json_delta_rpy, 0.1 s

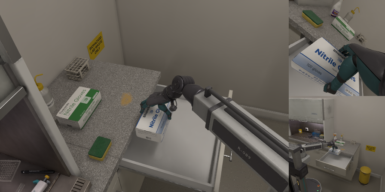R 583 -327 206, 1 -1 -100, 100 1 1, 93, tips 15 -18 118, 21 112 114, 4 112 119, -12 113 116, -28 103 97. Camera 347 339 1015, 28 -66 -70, -94 -34 -6

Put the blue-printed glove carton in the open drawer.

{"arm": {"position": {"x": -0.2, "y": 18.4, "z": -14.9}}}
